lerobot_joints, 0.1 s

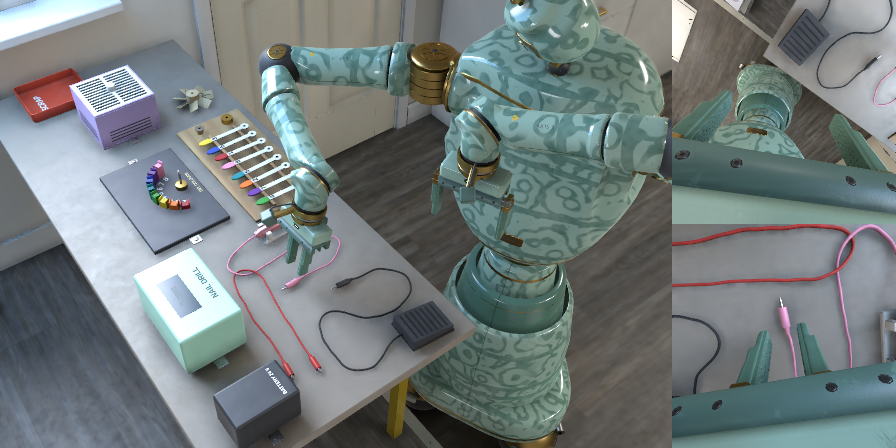R joints 98 72 -104 124 91 -87 102, 446 -344 62, 23 -9 -97, -34 -94 1, 30. L joints 139 6 -102 107 152 -88 118, 347 -37 267, 0 0 -100, 0 -100 0, 110. Torso joints 269. Base. Camera 1240 245 1188, -59 -37 -72, -52 85 0
{"right_j1.pos": 98.0, "right_j2.pos": 72.0, "right_j3.pos": -104.3, "right_j4.pos": 123.7, "right_j5.pos": 91.2, "right_j6.pos": -87.4, "right_j7.pos": 101.8, "right_grip.pos": 27, "left_j1.pos": 139.4, "left_j2.pos": 5.8, "left_j3.pos": -102.1, "left_j4.pos": 107.5, "left_j5.pos": 151.8, "left_j6.pos": -87.5, "left_j7.pos": 117.6, "left_grip.pos": 100, "t1.pos": 269.4, "forward.pos": 0.0, "left.pos": 0.0, "turn_left.pos": 0.0}

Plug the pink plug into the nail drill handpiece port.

{"right_j1.pos": 100.1, "right_j2.pos": 72.0, "right_j3.pos": -106.5, "right_j4.pos": 123.9, "right_j5.pos": 91.0, "right_j6.pos": -86.8, "right_j7.pos": 101.9, "right_grip.pos": 27, "left_j1.pos": 139.5, "left_j2.pos": 5.9, "left_j3.pos": -102.0, "left_j4.pos": 107.5, "left_j5.pos": 152.0, "left_j6.pos": -87.6, "left_j7.pos": 117.7, "left_grip.pos": 100, "t1.pos": 268.5, "forward.pos": 0.0, "left.pos": 0.0, "turn_left.pos": 0.0}
